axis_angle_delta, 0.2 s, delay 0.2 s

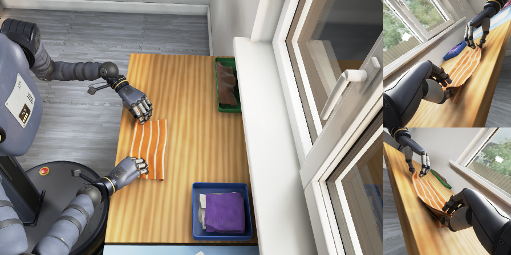R 445 -75 789, 37 42 -83, 54 62 56, 12, tips 15 33 124, 21 60 125, 4 60 125, -12 61 122, -28 62 109. L 441 137 788, 39 -40 -83, -58 60 -56, 13, tips 15 -33 125, 21 -61 125, 4 -61 125, -12 -61 122, -28 -61 109. Base. Camera 577 -668 1846, 4 59 -80, 100 0 5

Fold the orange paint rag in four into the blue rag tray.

right position: 0.2 0.2 0.2; gripper: 2.6; thumb: 0.0 -0.7 0.0; index: 0.0 0.7 0.0; middle: 0.0 0.8 0.0; ring: 0.0 0.7 0.0; little: 0.1 0.8 0.0
left position: 0.2 -0.1 0.3; rotation: -0.49 0.80 0.36 0.1; gripper: 2.5; thumb: 0.0 0.7 0.0; index: 0.0 -0.5 0.0; middle: 0.0 -0.7 0.0; ring: 0.0 -0.7 0.0; little: 0.0 -0.7 0.0
base: 0.0 0.0 0.0
